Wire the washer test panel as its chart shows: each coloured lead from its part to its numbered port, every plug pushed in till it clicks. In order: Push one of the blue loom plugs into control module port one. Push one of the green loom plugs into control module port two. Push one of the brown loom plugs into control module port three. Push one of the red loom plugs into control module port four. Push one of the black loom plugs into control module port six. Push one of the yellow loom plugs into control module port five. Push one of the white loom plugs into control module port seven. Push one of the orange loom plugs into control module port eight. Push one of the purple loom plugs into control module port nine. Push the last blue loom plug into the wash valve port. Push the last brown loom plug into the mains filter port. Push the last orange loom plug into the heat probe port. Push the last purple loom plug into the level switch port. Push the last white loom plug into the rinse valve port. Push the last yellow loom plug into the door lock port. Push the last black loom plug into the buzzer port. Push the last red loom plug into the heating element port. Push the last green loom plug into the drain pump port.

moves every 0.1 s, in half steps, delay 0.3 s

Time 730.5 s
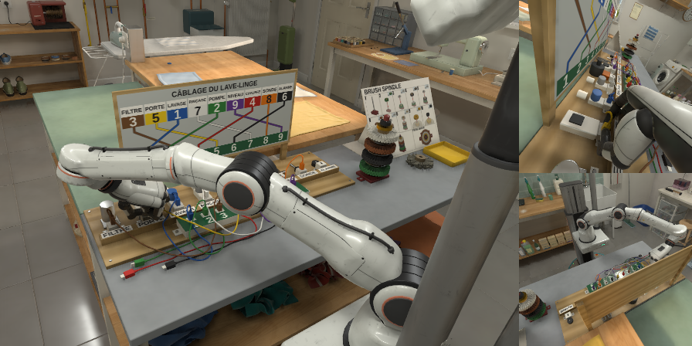C531 R430673475495597523590494544000t522552653i526579656m509564589r486561580l469560573e502597407

R504490501t502485502i498517500m500499513r500498507l501498507
R506486503t501483503i497518502r500499504
R507488501t500491501m500498506r500500503
R507488501t500498499r500500503l500500502
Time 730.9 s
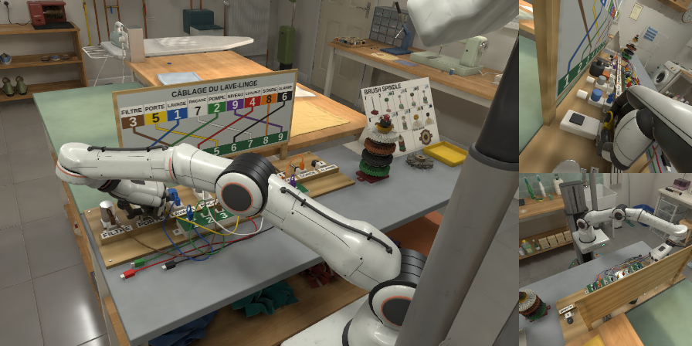C531 R429672475496597523590494544005t524548653i526585655m509564597r486557586l469558577e501598407

R507488501t500501499r500500503l500500502
R507488501r500500503l500500502
R507486501r500500503l500500502
R509484503
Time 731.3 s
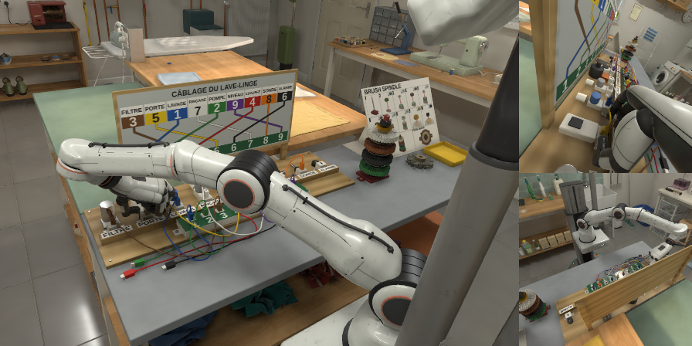C531 R430670475496597523590494544023t524536654i524598657m509561605r486557591l469557581e502596407

R509482503i500499500l501499501
R509478503l501499501
R510470498i500499500
R520442491
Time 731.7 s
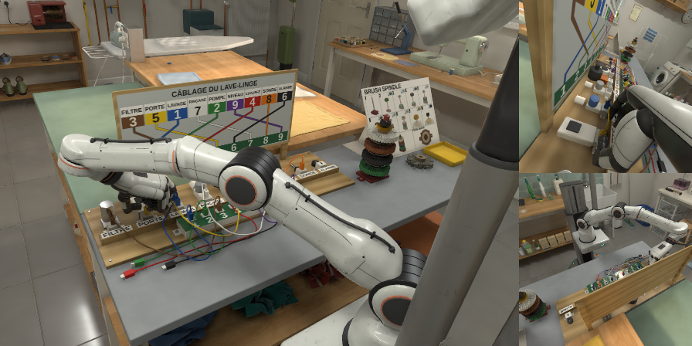C531 R431667476496597523590494544022t524536654i524598657m509561606r486557594l469557583e503595407

R527420484
R520438488
R508480494i500499500
R503502500
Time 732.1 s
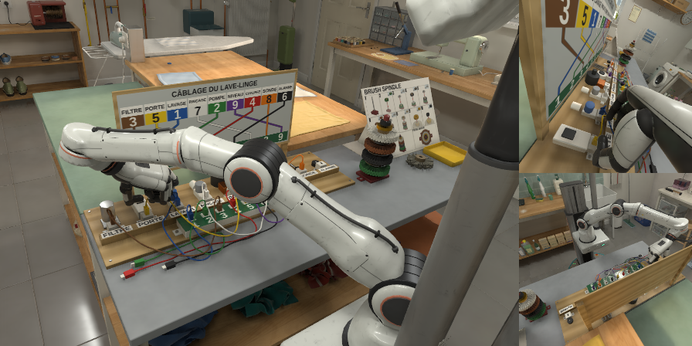C531 R434657475496597523590494544021t524536654i524597656m509561606r486557594l470556584e506590406

hold
R507498493500502500500t500502500i500497500
R528500457499514501500t500505500i500495500
R551504419499528504500
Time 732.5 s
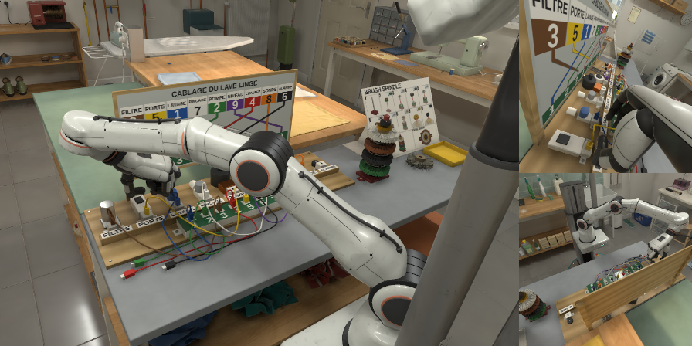C531 R435653474496597523590494544021t524537654i524596656m509561606r486557594l470556584e508585405

R561504400499536504500i500497500
R559504402496536501500t500502500
R554508413492540503500t500499500
R543512427487544504500t500501499i501496498m500500499r500500499l500500499
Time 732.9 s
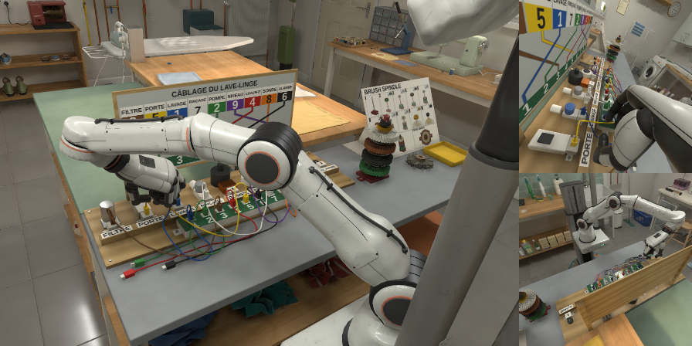C531 R442653462496597523595496531014t524541654i524592657m509561606r486557594l470556584e512579402

R529516447482548507500t500501500i500499500m499500500r499500500l500500501
R518518462477554509500t500502499i500497499m500500499r500500499l501500500
R511518472475556512500t500500501i499501501m500501501r500500501l500500501
R508520477473556513500r501500500
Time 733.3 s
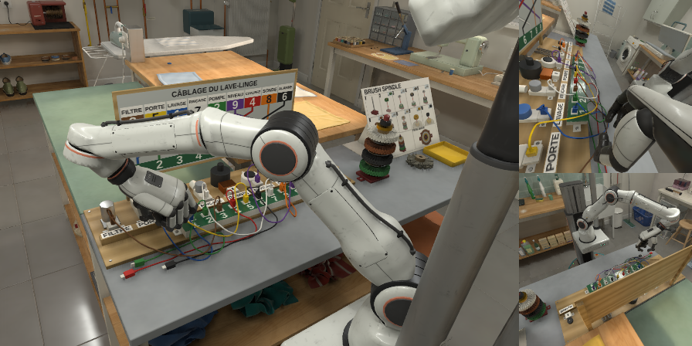C531 R452656444499598519600501501012t524542654i525589656m509561605r486557594l470556584e517572398

R507520479475558514500t500500501r499500500
R507522482473556516500r499500500
R507528482472550523500
R508536483471546530500l501500500
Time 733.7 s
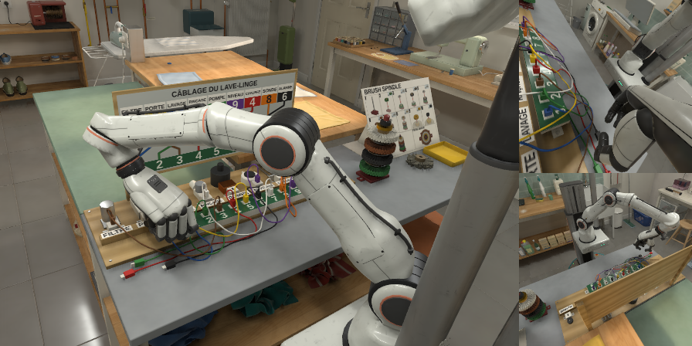C531 R454660438495600506593506464012t524543655i525590657m509562605r486557594l470556585e518573404

R510544484468542536500
R510546487469538537500
R507528493482524527500
hold
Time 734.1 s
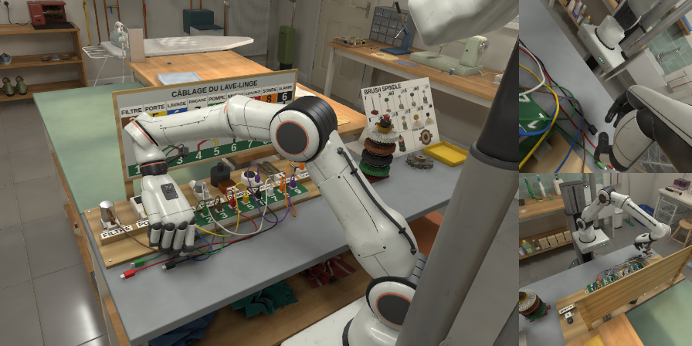C531 R454668433476597489568508427012t524543655i524591657m509562606r485557594l470556585e526569410

hold
hold
hold
R500516500500502500500
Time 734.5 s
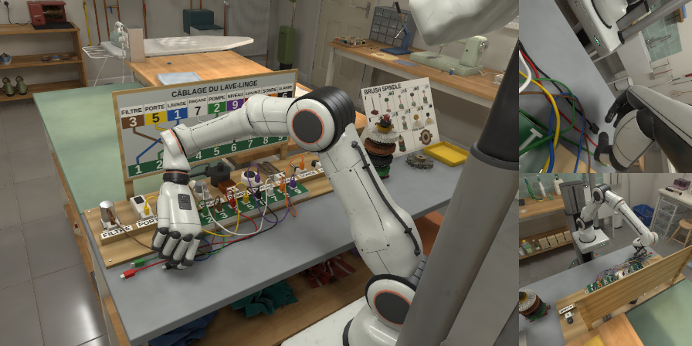C531 R454673431461590484555509417012t524543655i524591657m509562606r485557594l470556585e533564412

R497530500500504500500
R499532501
R501522501499502501500t500503500i500497500
R503512500t500505500i501495500
R503506500i501494500
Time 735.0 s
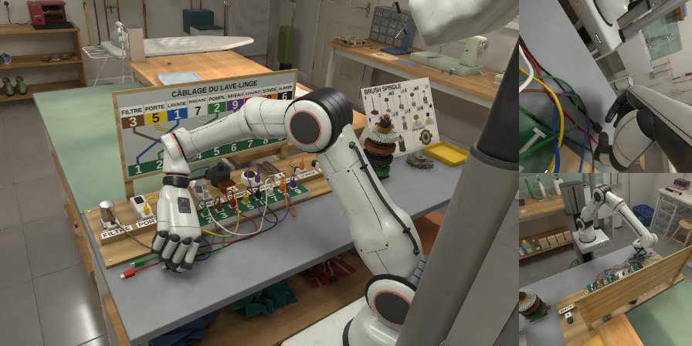C531 R453677431460590484554509416012t524543655i524591657m509562606r485557594l470556585e532566413

Rt500503500i501494500
Rt500502500i500495500
R503500500t500502500i500495500
Rt500499499i500499499
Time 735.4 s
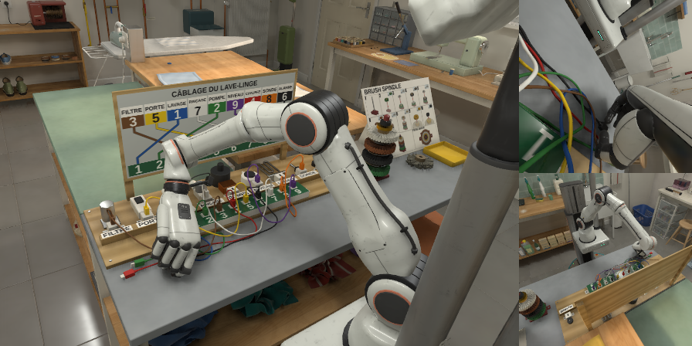C531 R453680431460590484553508416007t524547655i525587657m509562606r485557594l470556585e531567414

Rt501503498i501496498m500500498r500500498l500500498
Rt501506497i501494497m500499495r501500496l501500496
Rt501505498i501495498r501500496
Rt500503499i500497499m500500495r500500496l501501496
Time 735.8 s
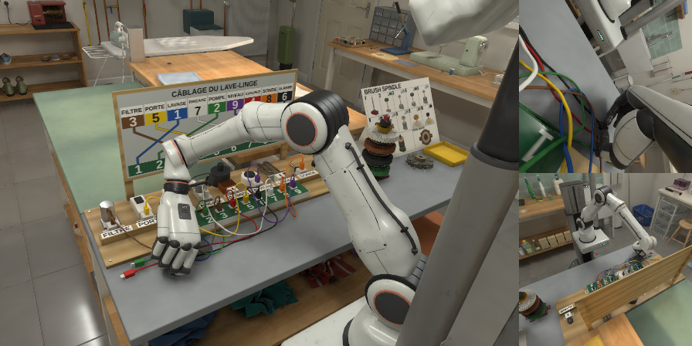C531 R453680431460590484553509416003t524548655i525582657m509562606r485557594l470556585e531567414

Rm500500495r500500496l501501496
Rr500500496
R504496499500498500500m500500496r500501496l500501497
R507484496500490500500
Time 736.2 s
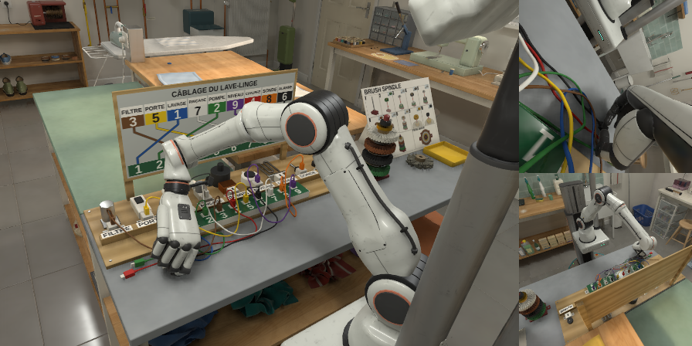C531 R453681431460590484553509416001t525549654i526581656m509562600r486557590l470556580e531567414

R513474490500478500500
R522476483499460499500m500501499r499502499
R529488476499444496500t501504499i501496499m500501498r499502498l500500499
R532494473499438496500i501495498m500501497r499501498l500501498
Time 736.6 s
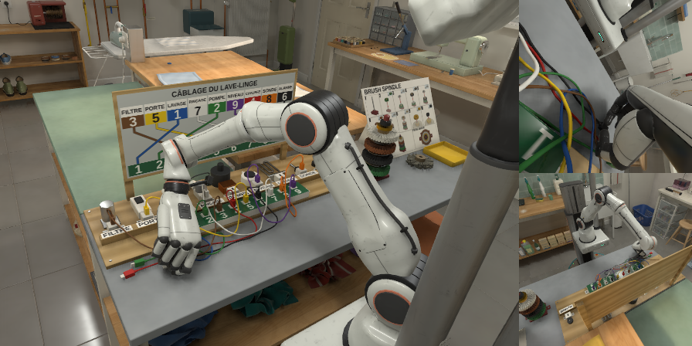C531 R453680431460590483554508416002t524549654i526581656m509562595r486557585l470558577e531567414

R532496473499440496500t501505498m500501497r500501497l500501497
R531496474499440496500t500506497i501494497m500501497r500501497
R532496473500436494500t500507497r500502498
R532494473501438496500
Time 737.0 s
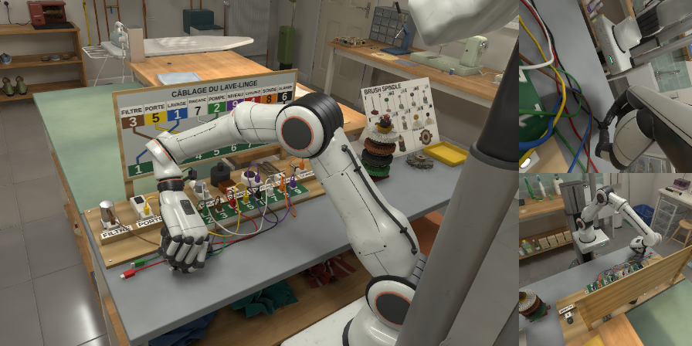C531 R459676427469590471579508439002t525549655i526581657m509563593r486559583l469558575e528568411

R534494471501436496500i501493497r500501499
R534494471501438493500
R534496471501438493500
R534496474503436494500
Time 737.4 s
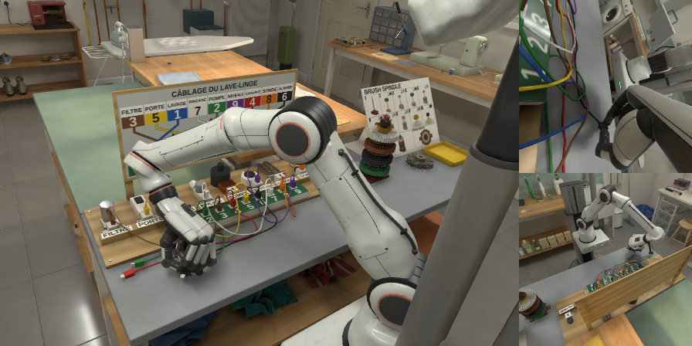C531 R467675420489590459599506487002t524549654i526581656m509564590r486561580l469559573e525567406

R532496478503436497500
R529496484503438497500
R528498488504438496500
R527500493504438496500
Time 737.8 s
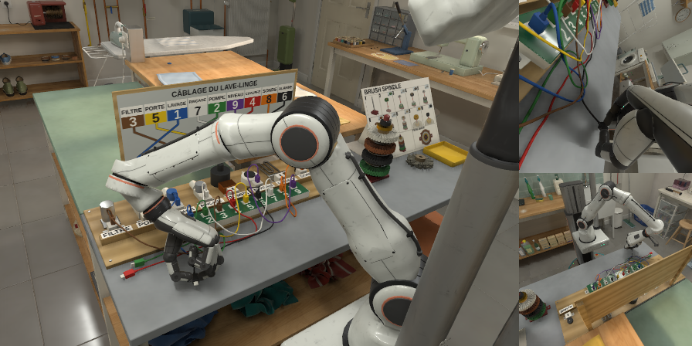C531 R475675414511591460594503533002t524549654i526581657m509564589r486561580l469559573e526564397

R525502500504438496500
R524502504504438499500
R524502504504438499500
R524504504504438499500
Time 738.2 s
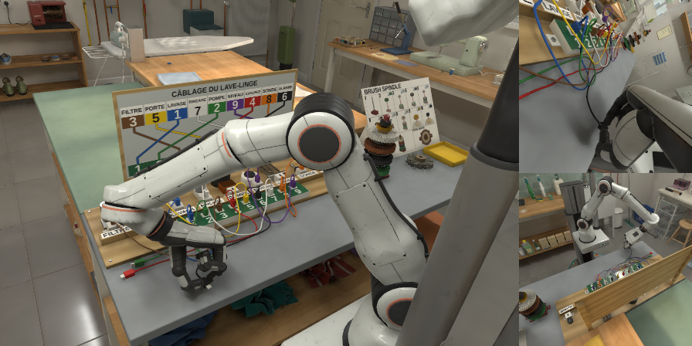C531 R482675412530591471569501573002t524549654i526581657m509564589r486561580l469559573e530559388

R523504505504438499500
R524502507506438500500
R524502507504438501500
R523504505503438503500
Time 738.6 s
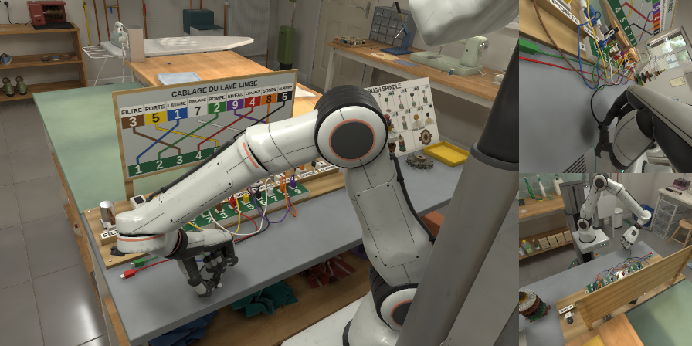C531 R487676414541591490528498596002t524549654i526581657m509564589r486561580l469559573e539554383

R523504505504440504500
R523502505504442504500
R523504505503446503500
R517514505501460501500
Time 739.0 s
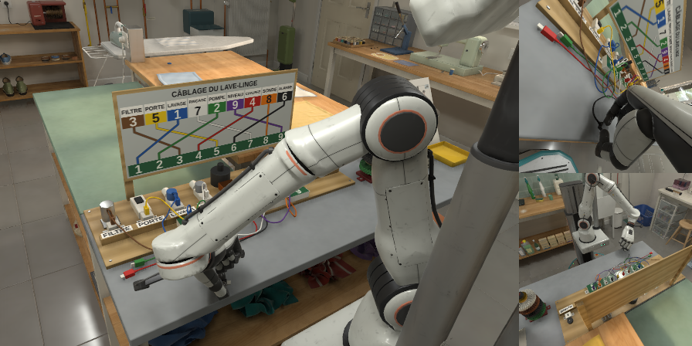C531 R492677417541590512480496598002t524549654i526581657m509564589r486561580l469559573e554548380

R509520503504478499500
R501516499511494486500
R499512496521502473500t500506498i501494497m500500499
R496512496528504463500t501505498i501494497l500501499
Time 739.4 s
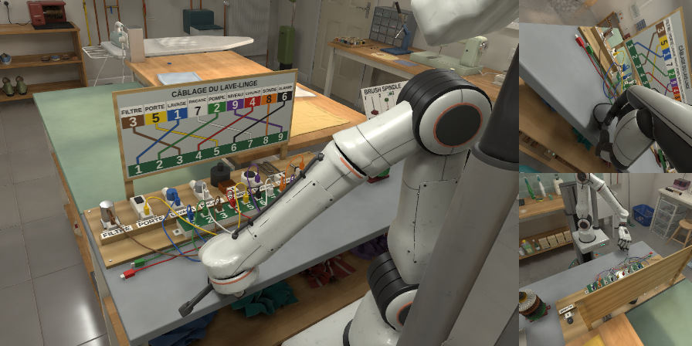C531 R496679419532590529444494583002t524549654i526581657m509564589r486561580l469559573e569545380

R496512496529504459500
R496512496531504457500t502506498i501493497
R499514496531504457500
R499514496531504457500
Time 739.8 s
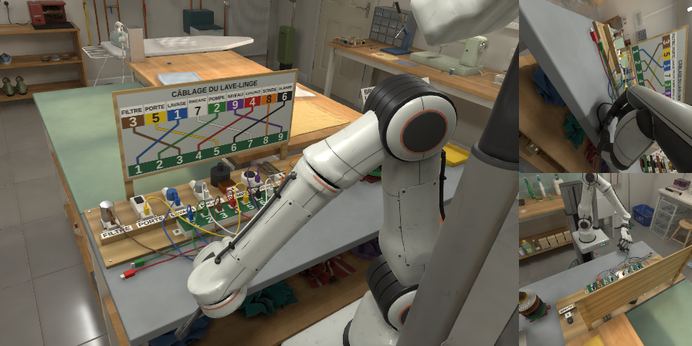C531 R496680419546578541441492581002t523549654i526581657m509564589r486561580l469559572e553549377

R500516497531506457500
R501516499532506456500
R503516500529504459500
R504514501517502474500
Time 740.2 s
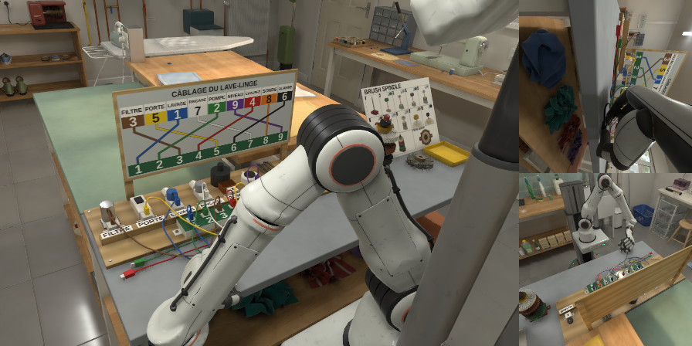C531 R496680419566554553441492580002t522549654i526582656m509564589r486561579l468560572e531560370

hold
hold
R507482504490500510500t504509497i502490496m500500501r499500501l501499501
R509454506481498523500t505516493i503483491m500499503r500500502l501499502
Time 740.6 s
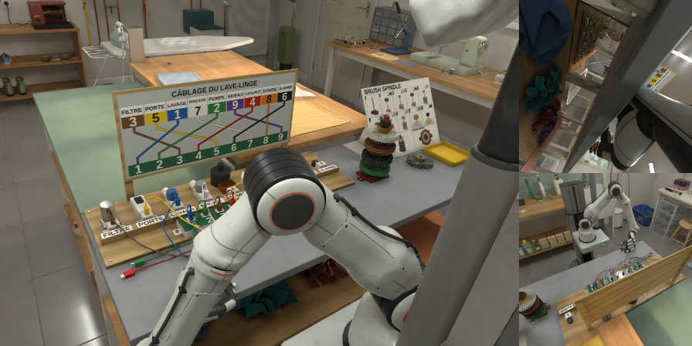C531 R495679418578519559441492580002t521550654i526582657m509564589r486561579l468560572e515574365

R514438522476502533500t504521490i504479488m500500502r500500501
R519440549478508534500t504524488i505477486l501500500
R527448579482514530500m500501499r499501499
R531458600485518524500t504525487
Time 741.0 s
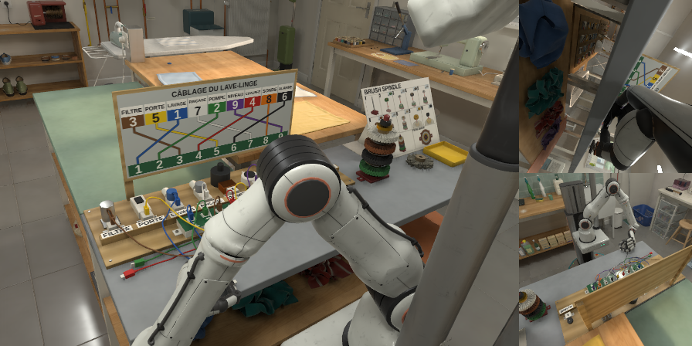C531 R495677419577526559441493580002t523549654i526581657m509564589r486561580l469559572e523566367

R535464607488518521500m500500499r500501499l500500499
R541464610489518523500i505477485m500500499r500500499
R558468601490516527500
R576476588492512531500
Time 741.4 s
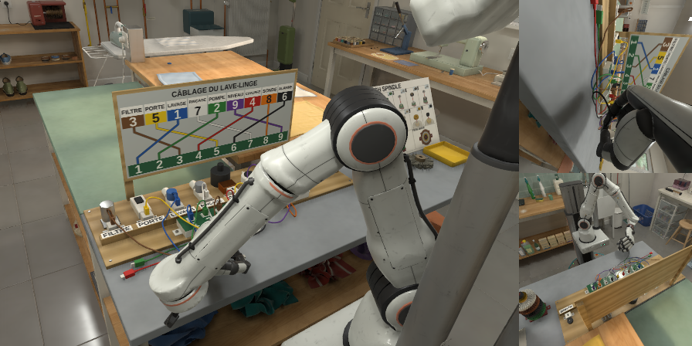C531 R501666434571554545451493587002t522550654i526581657m509564590r485561580l469559573e544552379

R589482581492508534500
R590486571491506535500
R586486564491506533500
R577488558492504528500
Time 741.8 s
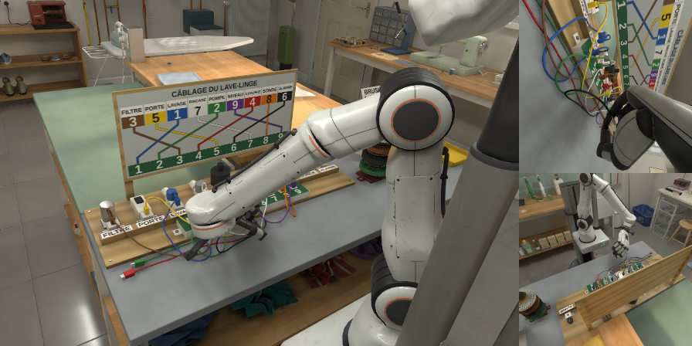C531 R512660455563572529464494593001t522550654i526581657m509564589r486561580l469559572e564546385

R573490557495502526500
R569490556496500524500
R566492556495498523500
R563494556495498520500
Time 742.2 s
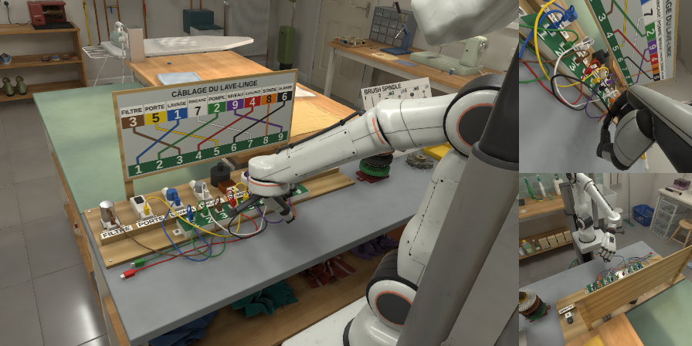C531 R530659469545587519470495595001t522550654i526581657m509564589r486561580l469559572e585545376

R553494546496498516500
R543494536499498513500
R536494532500498511500
R533496529497498511500
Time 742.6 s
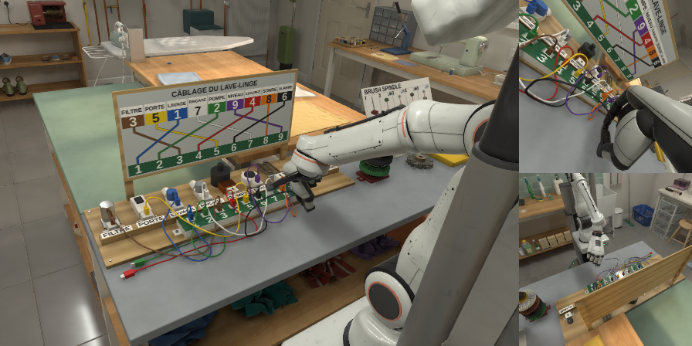C531 R543658481528595513471495595001t522550654i526581657m509564589r486561580l469559572e588547366

R533496529496498510500
R533496529497498509500
R530496529499498510500
R530496529497498511500
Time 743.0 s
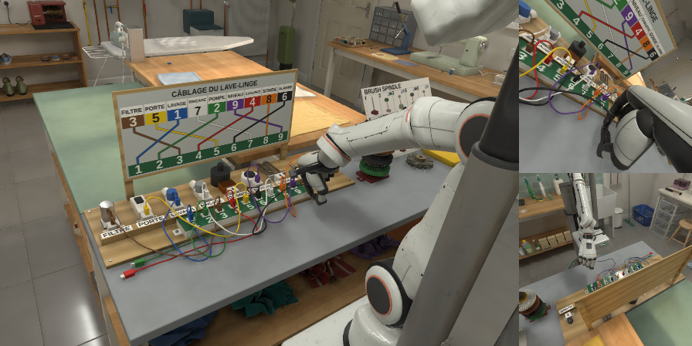C531 R550657488518598511470495595001t522550654i526581657m509564589r486561580l469559572e584546365

R532498528497498511500
R531496528499498510500
R529496528497498509500
R530496541497496511500
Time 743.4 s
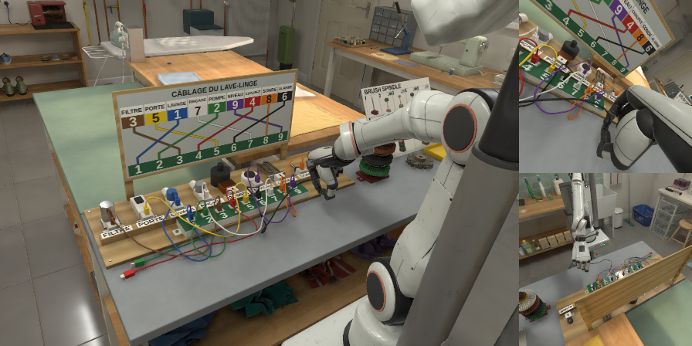C531 R557657495511599509469495595001t522550654i526581657m509564589r486561580l469559572e581546369

R538494567496494516500
R538490593495492517500
R530490613495490514500
R519490619496488513500
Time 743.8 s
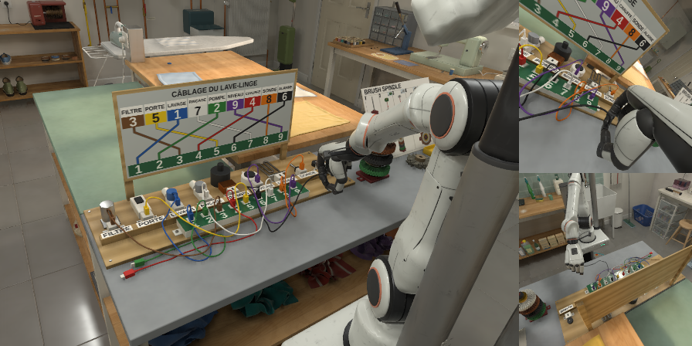C531 R563656502503600506467495594001t522550654i526581657m509564589r486561580l469559572e579545377

R513490621497488511500
R514488620499488510500
R513488619499488510500
R511492614499490510500
